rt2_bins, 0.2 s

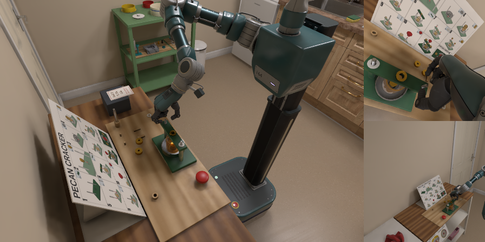R 501 -50 136, 1 1 -100, 100 -3 1, 20, tips 17 22 107, 17 71 108, 7 44 74, -9 40 66, -21 39 60. Base. Camera 728 528 746, -32 -64 -70, -90 44 2

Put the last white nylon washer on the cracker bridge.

0 130 92 119 127 127 121 202 128 128 128 128 128 128 128 128 128 128 128 128 128 128 128 128 128 128
